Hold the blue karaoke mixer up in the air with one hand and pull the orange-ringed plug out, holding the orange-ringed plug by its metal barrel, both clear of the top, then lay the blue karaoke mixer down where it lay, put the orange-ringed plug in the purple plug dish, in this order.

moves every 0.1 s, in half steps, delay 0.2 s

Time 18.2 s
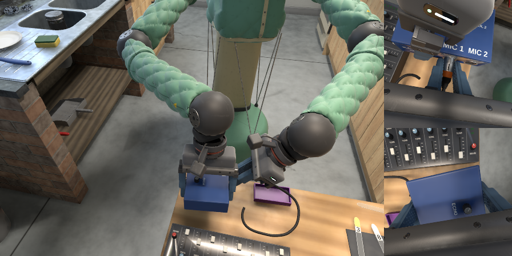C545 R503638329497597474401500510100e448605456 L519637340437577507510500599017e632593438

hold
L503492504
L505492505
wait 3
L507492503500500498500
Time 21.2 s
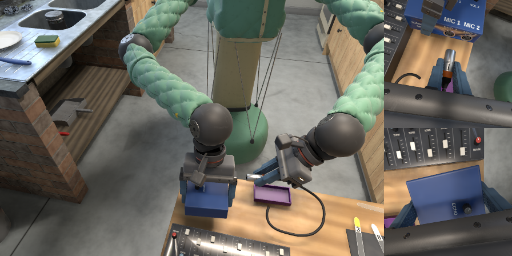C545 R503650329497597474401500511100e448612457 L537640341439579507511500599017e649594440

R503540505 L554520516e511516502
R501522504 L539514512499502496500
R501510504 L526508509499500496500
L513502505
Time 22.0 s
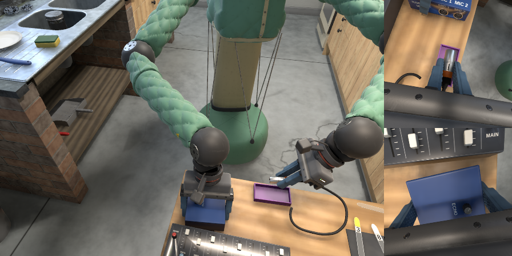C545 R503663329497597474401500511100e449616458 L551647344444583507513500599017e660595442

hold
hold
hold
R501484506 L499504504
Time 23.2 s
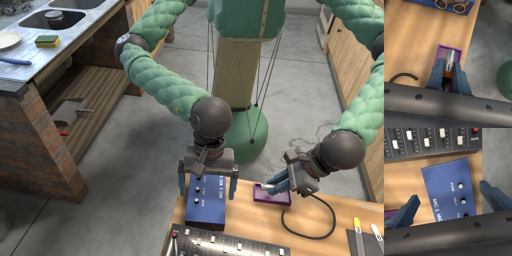C545 R503640335497597474401500511110e443608459 L547660346444583508514500599017e656602442

R502460512 L502512502
R502482508 L500504502
hold
hold
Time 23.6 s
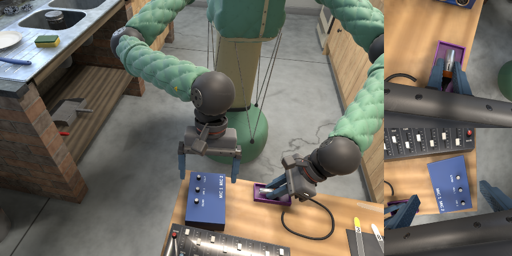C545 R504632338497597474401500511110e442605459 L547663345444583508514500599017e655604442

hold
L503496504500500500510
L503496504500500500505
hold
hold
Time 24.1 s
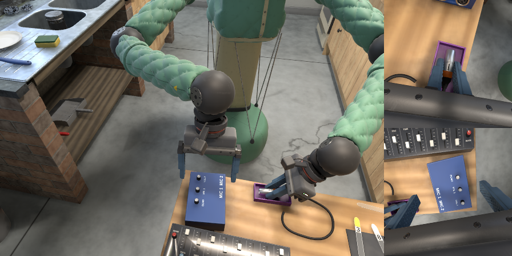C545 R503632338497597474401500511110e442605459 L547663346444583508514500599023e656604442

hold
hold
hold
hold
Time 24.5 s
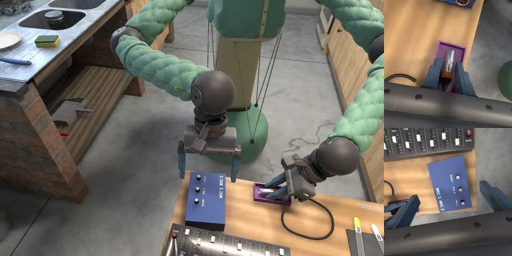C545 R503632338497597474401500511110e442605459 L547663346444583508514500599022e656604442

L502494502
L502488502
L502478502
L503460504
L507442503e484478493
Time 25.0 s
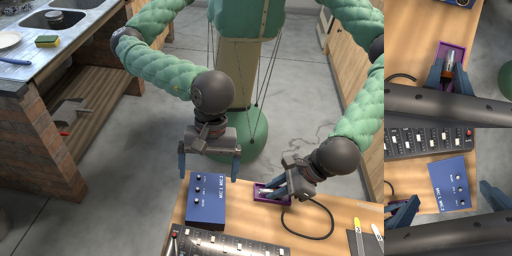C545 R503632338497597474401500511110e442605459 L547662345444583508514500599022e656603442

L513424502e491468494
L520412498500500500540e491466494
L522414500500500500540e493472497
L522422500500500500540e491470496
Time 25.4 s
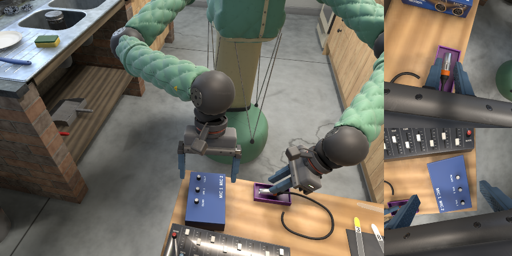C545 R503632338497597474401500511110e442605459 L549650345444583508514500599022e659595442

R502496502 L518440500500500500540e484480493
L512458500500500500540
L507482503500500500540
L504490501500500500533
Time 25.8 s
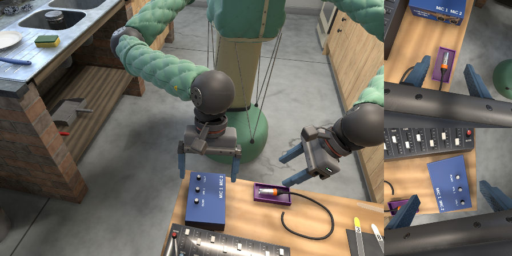C545 R503632338497597474401500511110e442605459 L553636345444583508514500599066e662589442

hold
hold
hold
hold
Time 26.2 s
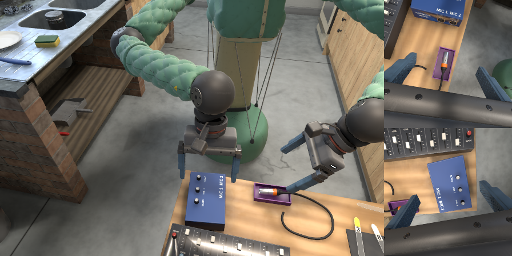C545 R504632337497597474401500511110e442605459 L553635345445583508514500599110e662589442

hold
hold
hold
hold
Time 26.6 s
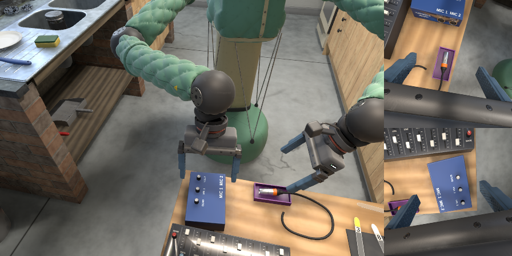C545 R504632337497597474401500511110e442605459 L553635345445583508514500599110e662589442

hold
hold
hold
hold
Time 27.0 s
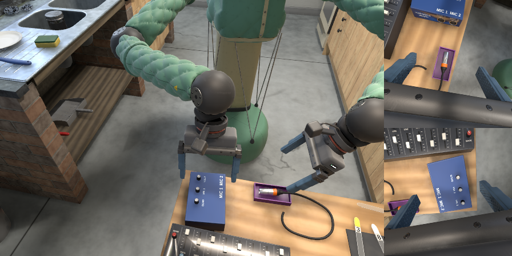C545 R504632337497597474401500511110e442605459 L553635345445583508514500599110e662589442

done
